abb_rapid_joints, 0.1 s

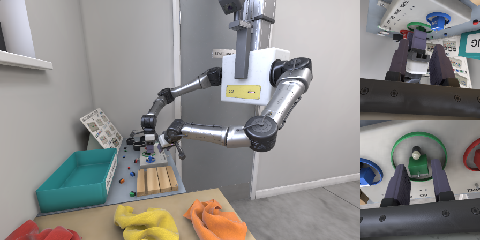R joints 59 50 -86 92 68 -70 -111, 508 -311 907, 2 -1 -100, -40 -92 0, 33. L joints 53 8 -75 77 76 -50 146, 507 -151 971, -1 -71 -71, 100 -1 0, 33. Torso joints 472. Base. Camera 900 532 1292, -58 -79 -22, -81 59 -1
T_ROB_R: MoveAbsJ [59.3,50.3,-86.3,91.8,68.0,-70.4,-111.5], vmax, fine, tool0;
T_ROB_R: g_MoveTo 32.7;
T_ROB_L: MoveAbsJ [53.5,7.7,-75.0,77.2,76.5,-50.3,145.7], vmax, fine, tool0;
T_ROB_L: g_MoveTo 32.7;
Set_torso [471.8];
Set_base [0.0,0.0,0.0];

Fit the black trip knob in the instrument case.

T_ROB_R: MoveAbsJ [60.0,51.3,-85.5,92.9,69.4,-71.8,-110.1], vmax, fine, tool0;
T_ROB_L: MoveAbsJ [53.5,7.7,-75.0,77.1,76.5,-50.2,145.7], vmax, fine, tool0;
Set_base [-0.1,-0.1,0.0];
